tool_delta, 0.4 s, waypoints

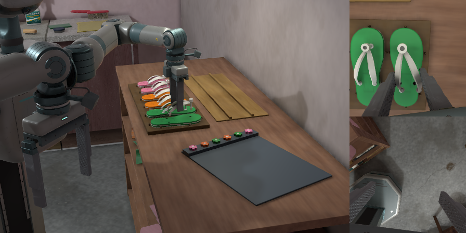R -243 502 866, 0 100 0, -49 0 -87, 128. L -11 667 1717, 0 100 0, 37 0 -93, 48. Base. Camera 753, -1 38 92, 100 3 0

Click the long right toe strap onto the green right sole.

R501500500500500500500 L497496516500500500490 B500500500
